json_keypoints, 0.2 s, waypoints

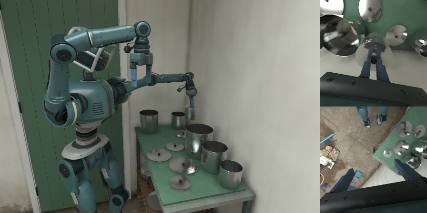R 407 -89 1385, 0 0 -100, 0 100 0, 110. L 465 549 1124, 17 9 -98, -50 86 -1, 15. Base. Camera 823 -814 1536, -39 87 -30, 91 42 2
{"right": {"points": [407.3, -88.7, 1505.1, 407.1, -153.8, 1385.1, 407.1, -23.8, 1385.0]}, "left": {"points": [445.4, 539.0, 1242.2, 456.4, 564.6, 1124.2, 474.3, 534.0, 1124.5]}, "base": [0.0, 0.0, 0.000]}

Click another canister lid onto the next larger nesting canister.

{"right": {"points": [406.9, -89.1, 1505.0, 406.7, -154.1, 1385.0, 406.7, -24.1, 1385.0]}, "left": {"points": [415.0, 514.6, 1255.2, 429.7, 533.4, 1137.2, 440.2, 516.1, 1137.5]}, "base": [-0.1, -0.4, 0.000]}
